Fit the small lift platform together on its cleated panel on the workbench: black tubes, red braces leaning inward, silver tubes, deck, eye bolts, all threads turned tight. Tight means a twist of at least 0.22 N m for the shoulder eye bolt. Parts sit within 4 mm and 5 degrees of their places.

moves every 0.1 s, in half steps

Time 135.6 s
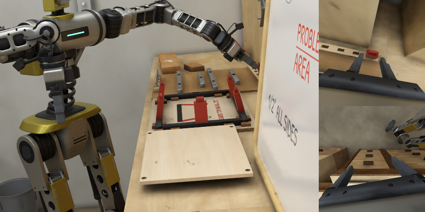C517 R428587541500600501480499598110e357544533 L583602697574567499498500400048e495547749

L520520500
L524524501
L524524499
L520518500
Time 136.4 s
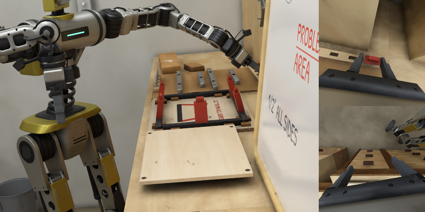C517 R428587541500600501480499598110e357544533 L590608697575567499498500400048e499550745

L500500500498500500460
L500500500498500500460
L500500500500500500460
L500500500500500500490
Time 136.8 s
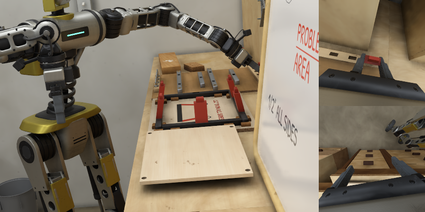C517 R428587541500600501480499598110e357544533 L590608697575567498498500400038e499549745

L500500500500500500490
L500500500500500500490
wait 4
L500494500
L500486500
L500470500
L498458500
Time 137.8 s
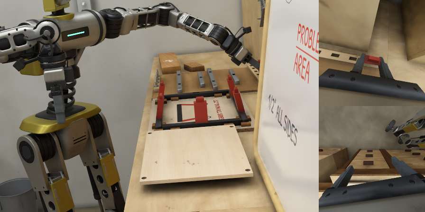C517 R428587541500600501480499598110e357544533 L590605697574567498498500400038e499549746

L492450499500496498500
L483450496500488500500
L462460486500474500500
L441474479500458500500
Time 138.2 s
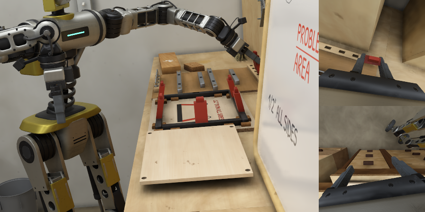C517 R428587541500600500480499598110e357544533 L584596695574567509512500401038e498548747

L418488471500442500500
L400498467500428500500
L387504463500422498500
L389506460502424498500e560532413
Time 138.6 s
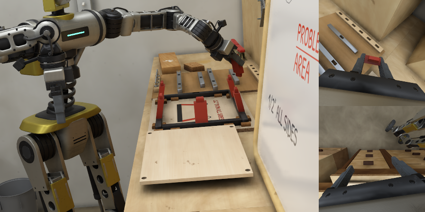C517 R428587541500600500480499598110e357544533 L562596688560567544560499420038e508554736

L418506469502446500500e546494430
L454500483500468500500e529460456
L469500493500478500500e519452472
Re500496502 L471500493500482500500e515458472
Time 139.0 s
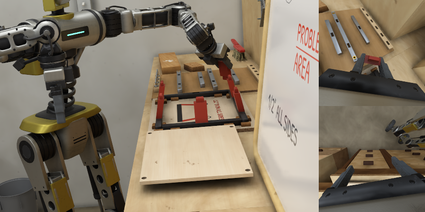C517 R428587541500600500480500598110e357543533 L552596685547567557577500437038e515549724

L473500491500482500500e512460468
L473500491500482500500e511466473
L473498491502482500500e511472471
L473500491502482500500e509474473
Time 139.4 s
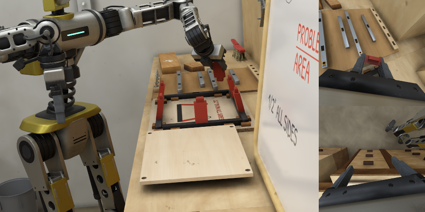C517 R428587541500600500480499598110e357543533 L546597683539567564585500448038e518541718

L464502486500476500500e510474465
L433504474500456500500e515466436
L405508465500440500500e515468422
L407510464500442500500e510480432
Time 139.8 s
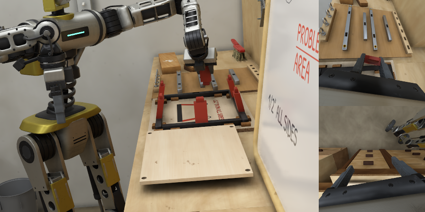C517 R428587541500600501480499598110e357543533 L530599677515567573598500480038e520535706

L429512474500454500500e505484453
L458514485500472500500e503494470
L479512490500488500500
L492506497500496500500
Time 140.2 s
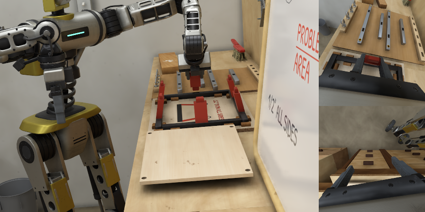C517 R428587541500600501480499598110e357543533 L522601674502567574600500497038e521534699

hold
hold
hold
L500500498
hold
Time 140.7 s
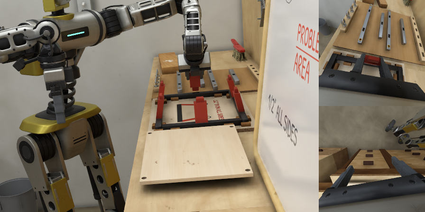C517 R428587541500600501480499598110e357543533 L522601674502567574600500498038e521534699

L500502500
L500506500
L500510500500498500500
L500512500
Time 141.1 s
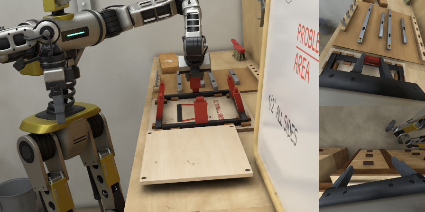C517 R428587541500600501480499598110e357543533 L522603674502567574600500498038e521535698

L500514500
L500516500
L500514500
L500510498
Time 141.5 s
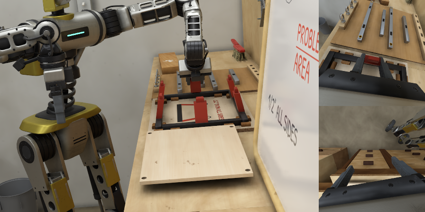C517 R428587541500600501480499598110e357543533 L522607674501567574600500498038e522536698

L500504498
hold
hold
L500502500498500500513
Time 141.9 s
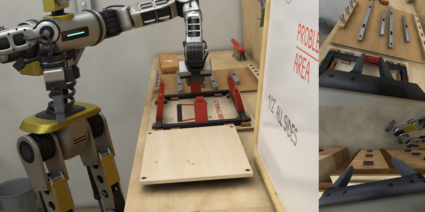C517 R428587541500600501480499598110e357543533 L522607674501567574600500498038e522537697

hold
hold
hold
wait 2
L500494498
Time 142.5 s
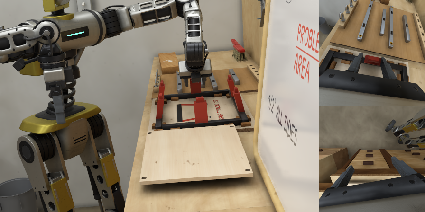C517 R428587541500600501480499598110e357543533 L522607674501567574600500498051e522537697

L499488494
L499474488
L500462486
L501446488
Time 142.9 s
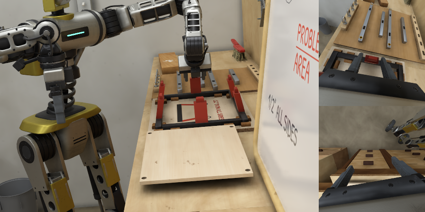C517 R428587541500600501480499598110e357543533 L522601672501568574600500498051e521535697

L501436494e493464505
L503440510496500500500e489460523
L509454529490500501497e484464554
L518480554480500500500
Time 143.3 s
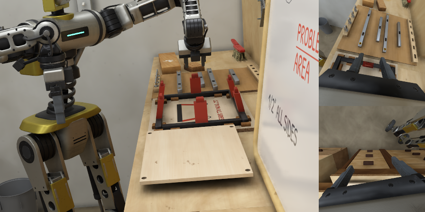C517 R428587541500600501480499598110e357543533 L524589675501572570600500498048e519527703

L525504576474500501496
L529524593468500502500
L534536603464500500495
L534542605462502500500
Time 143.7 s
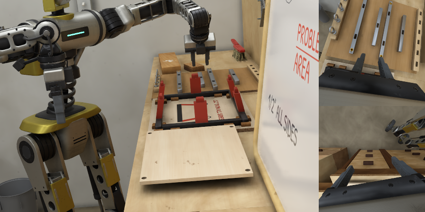C517 R428587541500600501480499598110e357543533 L530595696501587549600500498039e509536733

L534542605462502500500
L534540605462500500500e396586596
L534540605462500500500e398564572
L534538607464500500500
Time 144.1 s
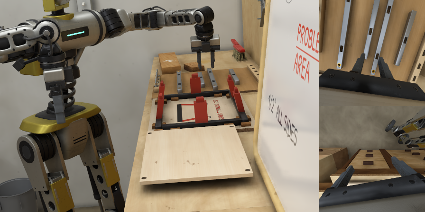C517 R428587541500600501480499598110e357543533 L538604718500598521600500498039e487554754

L533538599466500500497
L527536581472500499500
L521532560478500501500
L514524535486500500500
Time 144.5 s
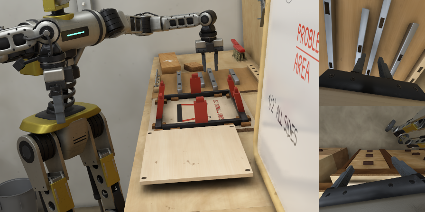C517 R428587541500600501480499598110e357543533 L543611734500600501600500498036e476560759

L508516517
L503508506
L500502502500500500500
hold
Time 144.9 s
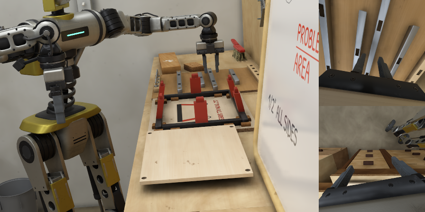C517 R428587541500600501480499598110e357543533 L544612736500600500600500498036e475560759

hold
L500510500e502508498
L500522500
L500532500
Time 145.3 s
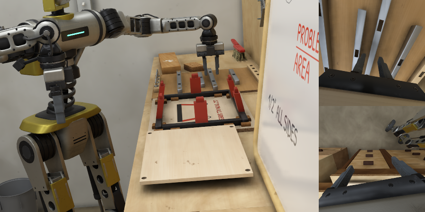C517 R428587541500600501480499598110e357543533 L543616736500600500600500498036e475561759

L500534500
L500526500
L500514500
hold
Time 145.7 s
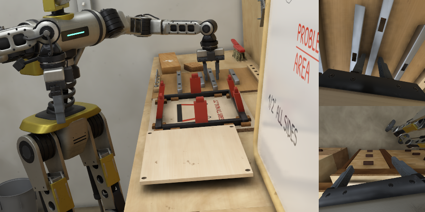C517 R428587541500600501480499598110e357543533 L543620736500600500600500498036e475561759

hold
L500500500500500500464
hold
hold
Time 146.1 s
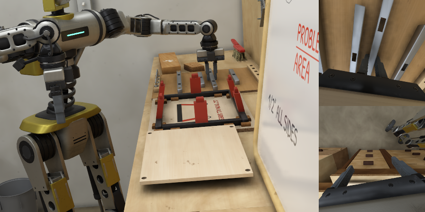C517 R428587541500600501480499598110e357543533 L543620736500600500600500498019e475561759

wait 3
L500494500
L500484500
L500464500
L500448498
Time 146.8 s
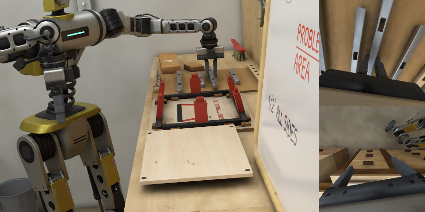C517 R428587541500600501480499598110e357543533 L543617736500600500600500498019e475561759

L500430498e506502497
L502420496
L502422486
L503432470
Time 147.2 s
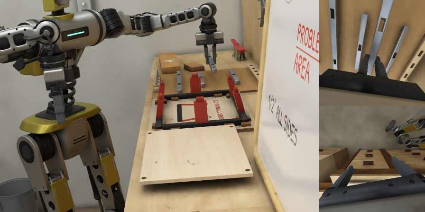C517 R428587541500600500480499598110e357543533 L544601734500600500600500498019e477560759

L504448443e531472490
L505466417
L508482392
L510492378
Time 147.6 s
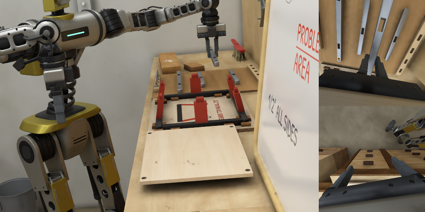C517 R428587541500600500480500598110e357543533 L545593718500600500600500498019e486554755

L509496372
L508496372
L508496372
L510496372
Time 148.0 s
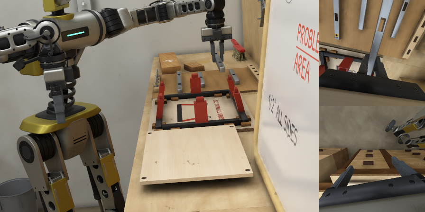C517 R428587541500600500480500598110e357543533 L547593690500600501600500498019e500545744

L510494372e565460420
L510494372e560458411
L510494372
L510494372
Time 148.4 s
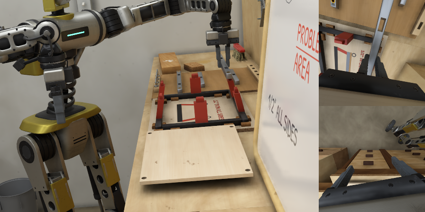C517 R428587541500600500480500598110e357543533 L549592662500600501600500498019e514537725

L510496374
L509500382
L507504401
L507506425e510494428
